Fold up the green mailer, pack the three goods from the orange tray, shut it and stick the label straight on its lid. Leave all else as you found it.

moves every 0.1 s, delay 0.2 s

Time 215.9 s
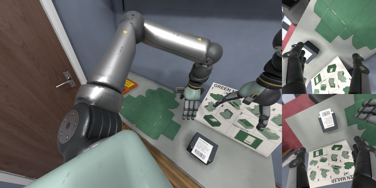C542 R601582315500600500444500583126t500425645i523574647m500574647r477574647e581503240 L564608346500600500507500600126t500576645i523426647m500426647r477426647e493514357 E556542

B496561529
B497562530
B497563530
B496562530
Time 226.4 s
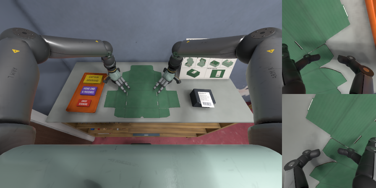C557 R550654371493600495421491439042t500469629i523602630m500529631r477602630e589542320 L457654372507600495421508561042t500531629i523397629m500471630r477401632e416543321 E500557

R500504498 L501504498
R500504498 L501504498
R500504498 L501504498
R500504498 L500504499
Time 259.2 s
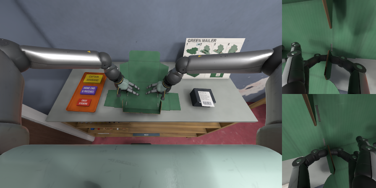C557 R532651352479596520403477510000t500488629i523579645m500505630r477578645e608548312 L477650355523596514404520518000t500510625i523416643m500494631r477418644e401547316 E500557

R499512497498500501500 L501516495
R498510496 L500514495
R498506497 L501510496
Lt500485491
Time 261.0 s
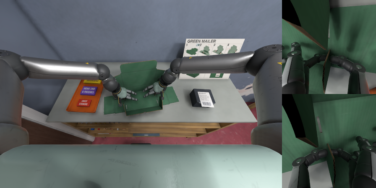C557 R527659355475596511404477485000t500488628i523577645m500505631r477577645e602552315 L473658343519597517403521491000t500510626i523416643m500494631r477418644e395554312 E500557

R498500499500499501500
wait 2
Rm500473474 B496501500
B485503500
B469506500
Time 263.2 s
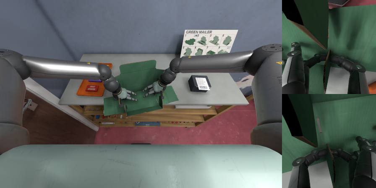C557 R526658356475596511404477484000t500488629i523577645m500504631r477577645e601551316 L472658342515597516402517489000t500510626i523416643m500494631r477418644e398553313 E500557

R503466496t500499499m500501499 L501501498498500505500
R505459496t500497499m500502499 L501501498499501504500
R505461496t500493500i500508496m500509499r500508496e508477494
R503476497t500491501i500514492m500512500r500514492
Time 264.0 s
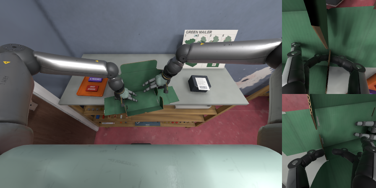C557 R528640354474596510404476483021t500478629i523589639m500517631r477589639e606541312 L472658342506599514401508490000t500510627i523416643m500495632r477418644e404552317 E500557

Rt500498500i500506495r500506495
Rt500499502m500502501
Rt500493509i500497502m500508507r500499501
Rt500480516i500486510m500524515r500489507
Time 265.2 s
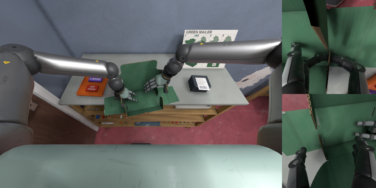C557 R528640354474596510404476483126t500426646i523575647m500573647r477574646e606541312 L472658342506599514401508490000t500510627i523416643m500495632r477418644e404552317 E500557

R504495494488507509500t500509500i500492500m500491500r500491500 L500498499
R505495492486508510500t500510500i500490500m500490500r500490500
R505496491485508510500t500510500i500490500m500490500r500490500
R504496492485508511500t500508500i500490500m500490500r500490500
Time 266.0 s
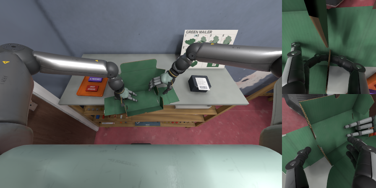C557 R530637349453587487412454512097t500441646i523555647m500555647r477555647e614547307 L472658342506599513401508490000t500510627i523416643m500495632r477418644e404552317 E500557

R504496491486508510500t500508499i500489500m500490500r500489500 Lt500484486m500525481
R504496491486508510500t500509500i500495500m500495500r500495500
R504496491485508511500t500510500i500496500m500496500r500496500
R504496491485508511500t500510500i500498500
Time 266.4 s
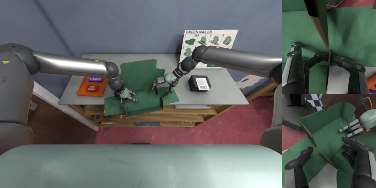C557 R531636345438575476422446533077t500448645i523542647m500542647r477542647e618552303 L472658342506599513401508490000t500510627i523416643m500495632r477418644e404552317 E500557

R504497491485509510500t500503500i500497500m500497500r500497500
R503497491485508510500i500499500m500499500r500499500e506513492
R504497491486508510500t500502500e507513490
R504496491486508510500t500503500i500498500m500498500r500498500
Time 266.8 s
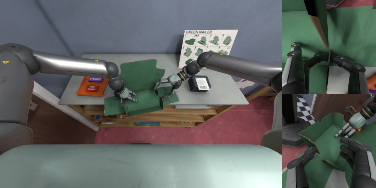C557 R533634342424558470437445555064t500457645i523538647m500538647r477538647e622559299 L472658342506599513401508490000t500510627i523416643m500495632r477418644e404552317 E500557

R504496490485508511500t500514498i500493499m500493499r500493499
R503497490485508511500t500501500i500500499m500500499r500501500
R503497491486509510500t500501500i500502500m500502500r500502500
R503497491486509510500
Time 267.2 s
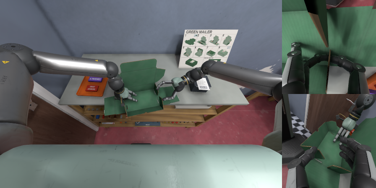C557 R535632338413538469453451573058t500460645i523536647m500536647r477536647e625565294 L472658342506599513401508490000t500510627i523416643m500495632r477418644e404552317 E500557

R502497491485508510500t500499500 Lt500484485m500525482
R501499491485508511500
R498503492487508510500
R491512491492505506500
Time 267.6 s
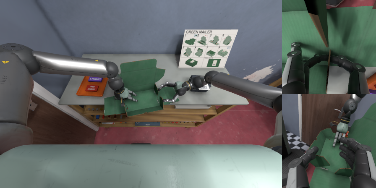C557 R536630335405518475469463588058t500461645i523537647m500537647r477537647e629573285 L472658342506599513401508490000t500510627i523416643m500495632r477418644e404552317 E500557

R486518492497502502500
R489519496 L499500499
R495515501
R497507507501500501500
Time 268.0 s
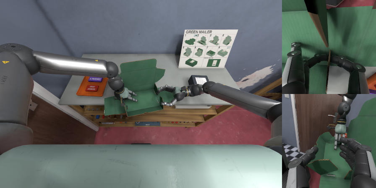C557 R533635331402506480479473594059t500461645i523537647m500537647r477537647e629582281 L472658342506599513401508490000t500509626i523416643m500495632r477418644e404552317 E500557

R496500513
R496497516501500500500
R495497516502500500500
R495499517
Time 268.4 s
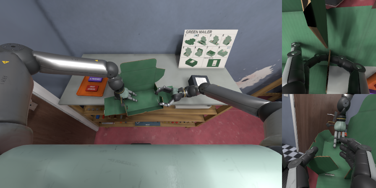C557 R531638335402505480480472594059t500461645i523537647m500537647r477537647e625585284 L472658342506599513401508490000t500509626i523416643m500495632r477418644e404552317 E500557

R495501517502501500500 Lm500525483
R495502516
R495503514502500500500
R497503508
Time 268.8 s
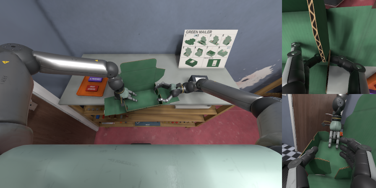C557 R529638342402505481480470593059t500461645i523537647m500537647r477537647e621585289 L472658342506599513401508490000t500509626i523416643m500495632r477418644e404552317 E500557

hold
hold
R499502499499500500500
R499503500497500499500
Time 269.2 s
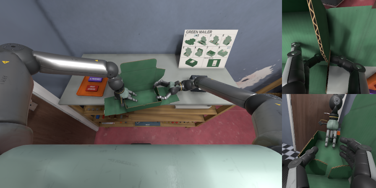C557 R528638346402506480480470593059t500461645i523537647m500537647r477537647e618585292 L472658342506599513401508490000t500509626i523416643m500495632r477418644e404552317 E500557

R499504500496500499500t500499501
R498504500496500499500
R498504499496500499500
R499504500497500499500t500499500
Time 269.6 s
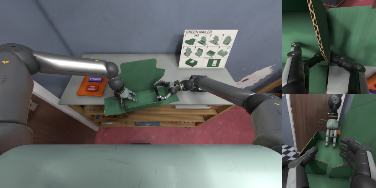C557 R528639346402506480479474594059t500461645i523537647m500537647r477537647e618585293 L472658342506599513401508490000t500509626i523416643m500495632r477418644e404552317 E500557

hold
Lt500483484m500524484
hold
Rr500501500
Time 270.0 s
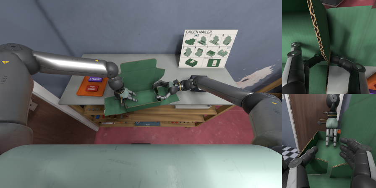C557 R527639347402506480479479595059t500461645i523537647m500537647r477537647e617586294 L472658342506599513401508490000t500509626i523416643m500494632r477418644e404552317 E500557

Lt500487489i500496498m500519489
Rt500499499 L500498499t500495496i500499499m500507497
L500497499t500501500i500501500m500501500
L500497499i500501501m500499500
L499493499t500501500
Rt500499500 L499476498t500501499m500499499
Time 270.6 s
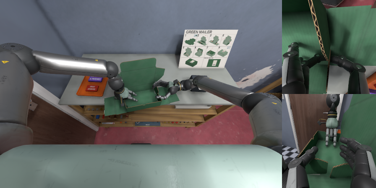C557 R527639347402506480479479595059t500461645i523537647m500537647r477538647e617586294 L472657342506599513401508490000t500510627i523416643m500494632r477418644e404551317 E500557

L499458495t500503500i500498499m500497499r500496498e493474496
R500503497r500498500e498500501 L494452490500499497500t500507500i500492495m500492498r500491494e482472489
L487458485500498493500t500510502i500488491m500489499r500489493e465479478
Rr500497500 L476473480501497487500t500511502i500492494m500489500r500489492e447491462
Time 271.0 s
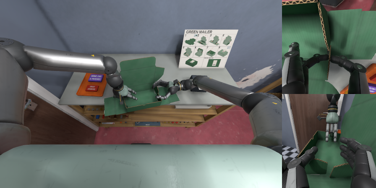C557 R527639347402506480479479595060t500460644i523537647m500537647r477540646e617586294 L472647341507599514401508490002t500512627i523415643m500492632r477418644e402545316 E500557

Rt500500501 L469487475501496481500t500512503i500489491m500489500r500488491e431507442
Rr500496500 L466493473501496479500t500511502m500491500r500490492e429516427
L465494472501496479500t500507501
L466495472502496479500t500503501i500494495
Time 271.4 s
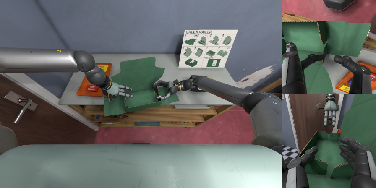C557 R527640347402506480479479595060t500460645i523537647m500537647r477540646e616585294 L464635333524596516404526486025t500523629i523407637m500480631r477405635e380541299 E500557

Rr500496500 L466495472502496478500t500500499i500495495
L466495471502496478500i500496496r500499499
R498499499500500500500 L500499499500501500500i500497497 B500500500
R495499498 Li500498498
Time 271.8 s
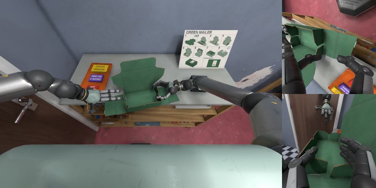C557 R527640347402506479479479595059t500460645i523537647m500537647r477538647e616585294 L450632322550584520417553482037t500529629i523400632m500474631r477398630e358550262 E500557

Rr500497500 L498500499
hold
Rt500500499
Rr500498500 Li500498498
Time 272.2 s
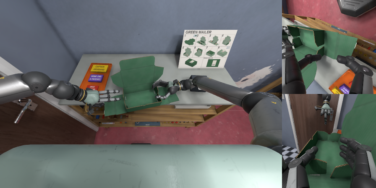C557 R527639347402506479478479595060t500460645i523537647m500537647r477537647e616585294 L451632322550584519417554483037t500528628i523402633m500474631r477398629e358550263 E500557

R499501499 L498500500
R497501499 L496500500i500495496 B500497500
R495501498r500499500 L494500499 B500495500
R493501498t500501500 L494500498 B500493500
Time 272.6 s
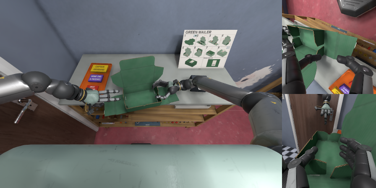C557 R527639347402506479479479595060t500460645i523537647m500537647r477537647e616585295 L450632322550584519417554483037t500528628i523403634m500474631r477398629e358550262 E500557

R492501498 L493499499 B500491500
R490501499 L490499499i500498498 B500488500
R488501499r500499500 L488499499 B500487500
R487501498 L488499499 B500486500
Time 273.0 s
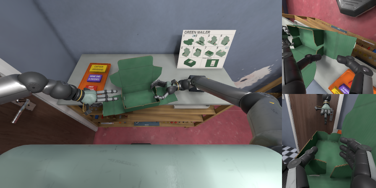C557 R524639347402506479478478595060t500460644i523537647m500537647r477537647e615586295 L447632322551584519417554483037t500528628i523399630m500474631r477398629e358550260 E500557

R486501498 L486500499i500497498 B500485500
R485501499t500501501r500499500 L485500500 B500485500
R485501499 L486499500i500498498 B500485499
R485501498 L486499499 B500485499
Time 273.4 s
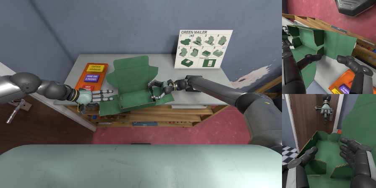C557 R517639347402506479478478595060t500460645i523537647m500537647r477537647e613588296 L441632322550584519417553483037t500528628i523398630m500474631r477398629e356550255 E500557

R485501498t500502500 L485499499 B500485500
R487501498 L487499499 B500486500
R488501499 L487500499 B500486500
R489501499 L489500499 B500488500
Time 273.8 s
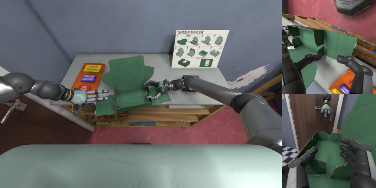C557 R511639347402506479478478595059t500461645i523537647m500537647r477538647e610590297 L434632322550584519417553483037t500528628i523397629m500474631r477398629e355551250 E500557

R490501499 L491499499 B500490500
R492501499 L493499499 B500492500
R495501499 L494500499 B500494500
R497501499 B500496500
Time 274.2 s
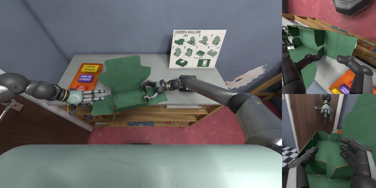C557 R506639347402506479478478595059t500461645i523537647m500537647r477538647e608592298 L429632322550584519417553483037t500528628i523397629m500474631r477398629e355551246 E500557

L499499500
hold
hold
hold
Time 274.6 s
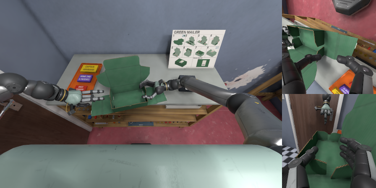C557 R505639347402506479478478595059t500461645i523537647m500537647r477538647e608592298 L428632322550584519417553483037t500528628i523397629m500474631r477398629e356551246 E500557

Rt500500499
hold
hold
R501499499
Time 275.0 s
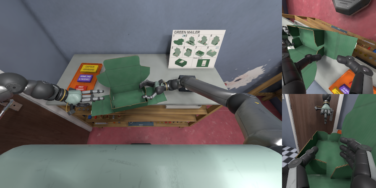C557 R505639347402506479478478595059t500461645i523537647m500537647r477538647e608592298 L428632322550584519417553483037t500528628i523397629m500474631r477398629e356551246 E500557

hold
R501500499t500500501 Lt500503504i500503502m500497503r500502502
Lt500514513i500510508m500485511r500509507
Lt500532518i500520514m500467516r500520514
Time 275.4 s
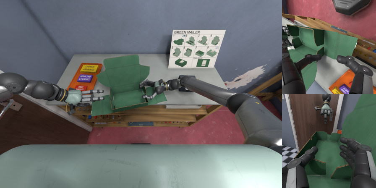C557 R505639347402506479478479595059t500461644i523537647m500537647r477538647e608592298 L428632322550584519417553483037t500528629i523397629m500474631r477398629e356551246 E500557

Lt500538513i500524515m500459512r500524515
Rt500501500 Lt500534504i500520511m500472505r500520511
hold
Rr500498500 Lm500494499
